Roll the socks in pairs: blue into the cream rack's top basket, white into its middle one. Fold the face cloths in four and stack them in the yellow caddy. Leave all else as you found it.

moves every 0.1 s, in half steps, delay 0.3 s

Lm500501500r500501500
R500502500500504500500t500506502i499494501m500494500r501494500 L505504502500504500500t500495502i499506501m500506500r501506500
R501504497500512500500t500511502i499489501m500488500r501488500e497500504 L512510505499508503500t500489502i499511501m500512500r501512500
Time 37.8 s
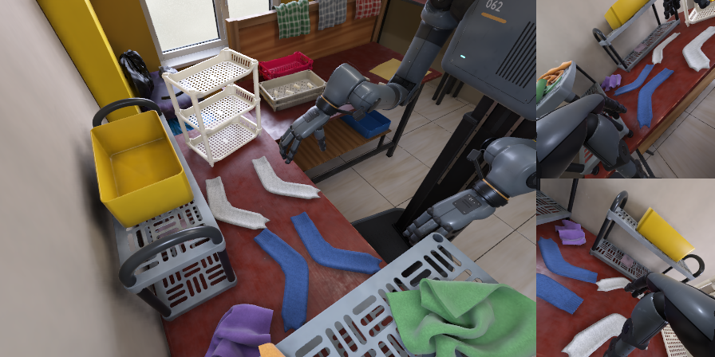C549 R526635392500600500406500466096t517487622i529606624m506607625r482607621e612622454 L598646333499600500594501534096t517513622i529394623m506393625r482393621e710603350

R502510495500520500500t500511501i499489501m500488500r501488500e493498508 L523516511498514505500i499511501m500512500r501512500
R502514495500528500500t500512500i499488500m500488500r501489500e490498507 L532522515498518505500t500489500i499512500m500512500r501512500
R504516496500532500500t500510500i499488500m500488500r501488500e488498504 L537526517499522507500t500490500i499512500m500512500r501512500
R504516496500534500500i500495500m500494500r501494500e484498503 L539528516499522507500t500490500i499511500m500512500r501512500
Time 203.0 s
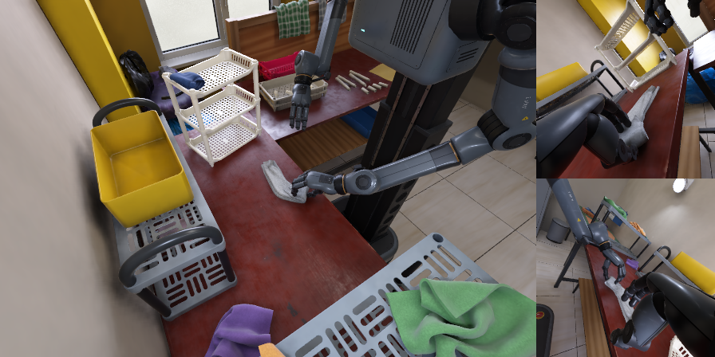C549 R529654452495597475479474406052t517513624i527581625m506581625r484581621e569551539 L528680392457589514584546472029t517477623i526431625m506431625r485429621e642603376

L498504501t500497501i499506500m500505500r500504500
L498504501501500497500t500497500i499506500m500505500r500504500
L498506501t500495500i499506500m500505500r500504500
L497506499499500498500t500495500i499507500m500505500r500504500
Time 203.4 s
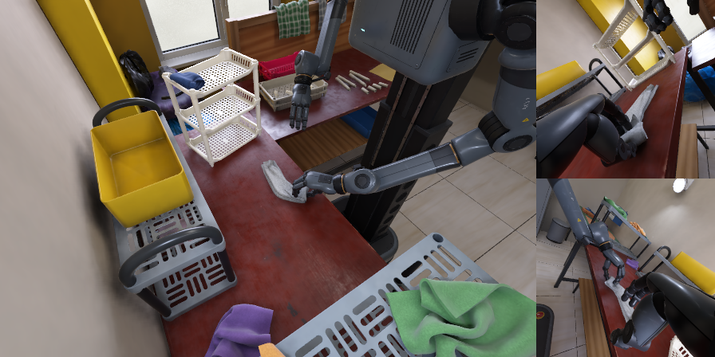C549 R530654452495597475479474406052t517513624i527581625m506581625r484581621e569551539 L528680392458590513585544471020t516473623i525437625m506436625r486434621e642603375

Li499507499m500505500r500504500
L500504500499500498500t500496500i499508499m500506500r500504500
L500506500t500495500i499507498m500506499r500504500
L500506500499500498500m500506499r500504500
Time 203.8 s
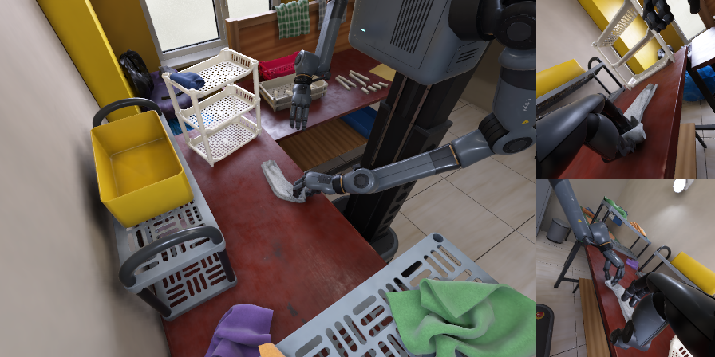C549 R530654452495597475480474406052t517513624i527581625m506581625r484581621e569551539 L528681392460591513586542472008t517467623i524444626m506442625r486438621e641604373

Lt501500500i500503499m500507499r500504500
L497508499t501497499m500502499r500505500
Lt501490498i499507498m500503498r501508500
Lt502484495i499510496m500504497
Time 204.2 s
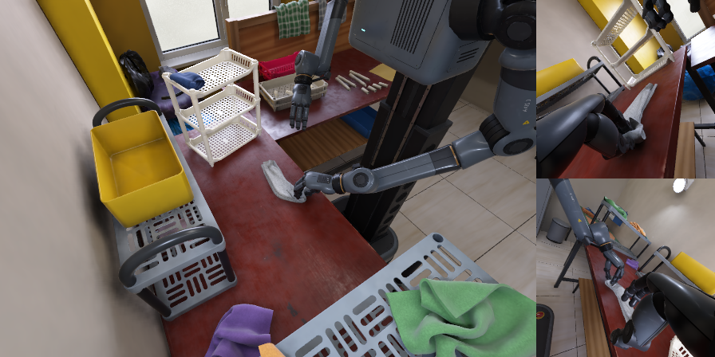C549 R530654452495597475480474406052t517513624i527581625m506581625r484581621e569551539 L528681392461591513586541471002t516465624i524447626m506446625r487443621e641604372

Lt502481494i499513495m500506497
hold
Lm500507497
hold
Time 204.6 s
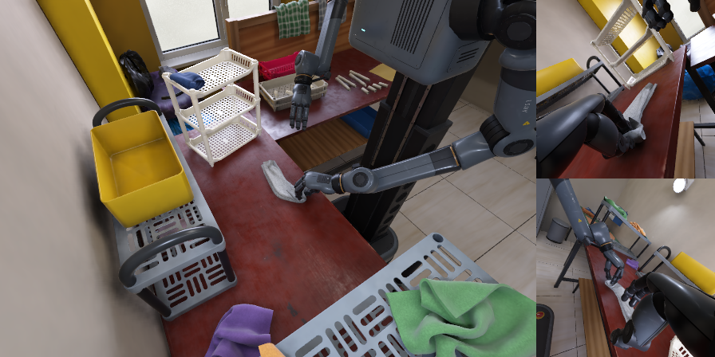C549 R530654452495597475480474406052t517513624i527581625m506581625r484581621e569551539 L528681392461591513586541471001t516464624i524447626m506447625r487451621e641604372

L501506497
L504504489
L505502479
L507492470
L506482468499500498500
L495472480498502492500
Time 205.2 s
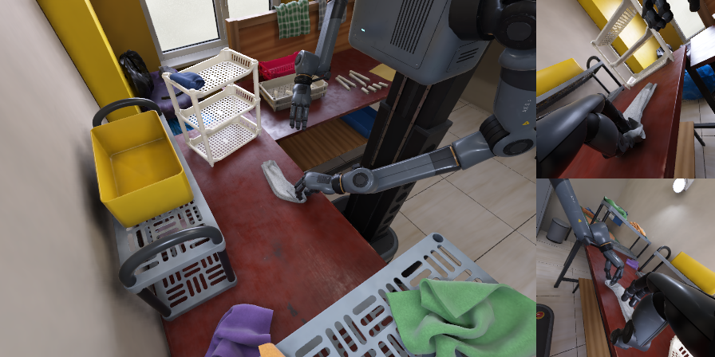C549 R529654453495597475479474406052t517513624i527581625m506581625r484581621e569551539 L528681391461591513586541471001t516464624i524447626m506447626r487452621e642604371

L479464499496506487500
L476466501494506483500
L484478495493504477500
L488488495490506471500
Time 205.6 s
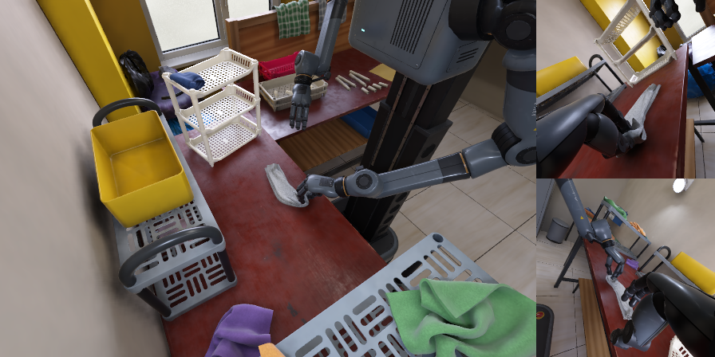C549 R530654453495597474480474406052t517513624i527581625m506581625r484581621e569551539 L528677387465593512588537470000t516464624i524447626m506447626r487452621e638602347

L488492504488508466500t503482494
L487492511486508467500
L485492514486510467500
L483492515486510467500e380460483
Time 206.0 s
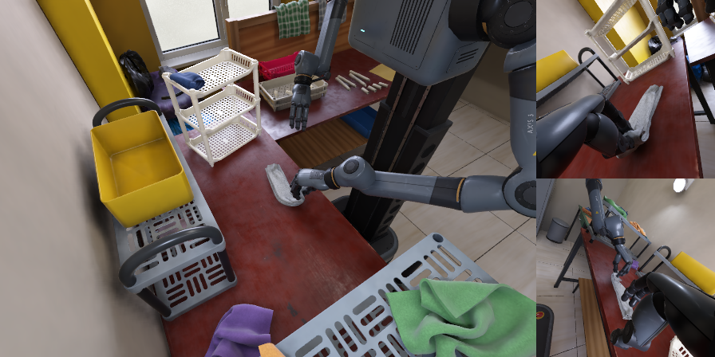C549 R529654452495597475479474406052t517513624i527581625m506581625r484581621e569551539 L525673385482598507592519465000t516464624i524447625m506447625r487452621e611591318

L481494516486510467500
L480496514484508468500
L481498516484508468500
L483500515484510468500
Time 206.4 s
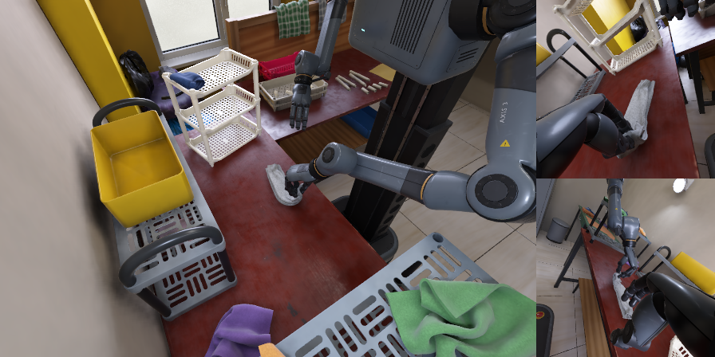C549 R529654452495597475479474406052t517513624i527581625m506581625r484581621e569551539 L522672387507600496591493458000t516464624i524448625m506448625r487452621e587583314

L482502513484510468500
L480502514484508468500
L480504514483506470500
L480506514481508471500
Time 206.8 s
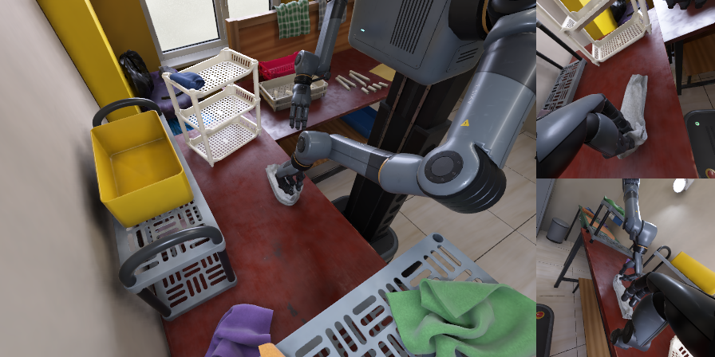C549 R529654452495597475479474406052t517513624i527581625m506581625r484581621e569551539 L519672389529594483583466455000t516464624i524448625m506448625r487452621e567578320

L482508513480508469500
L480508514481508471500
L478510515481508471500
L478512515481508471500
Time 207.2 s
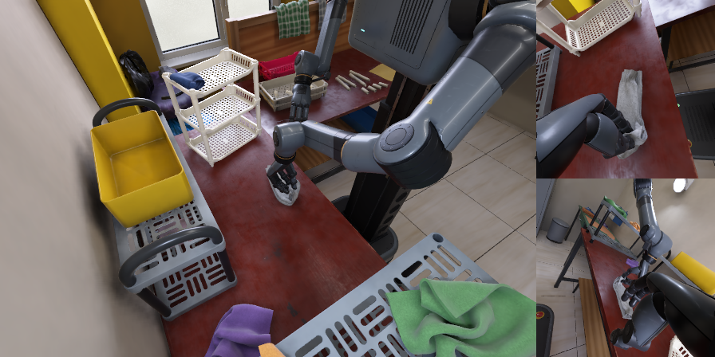C549 R529654452495597475479474406052t517513624i527581625m506581625r484581621e569551539 L516673391546584471572446456000t516464624i524448625m506448625r487452621e557576329

L484510512485506478500
L489508510488504486500
L496504504
L499502503499502498500
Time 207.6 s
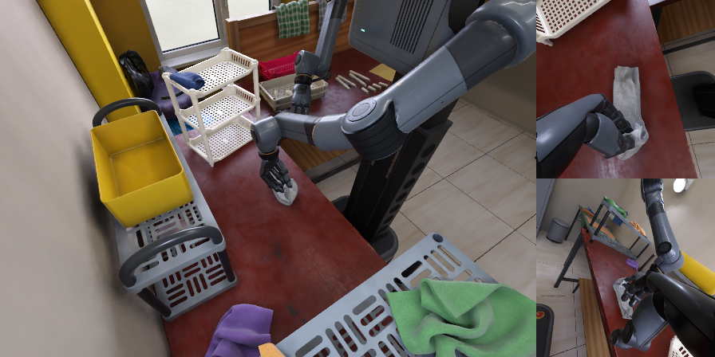C549 R529654452495597475479474406052t517513624i527581625m506581625r484581621e569551539 L512674394561567457555426462000t516464624i524448625m506448625r487452621e547577347

hold
hold
hold
L498500505500510500500
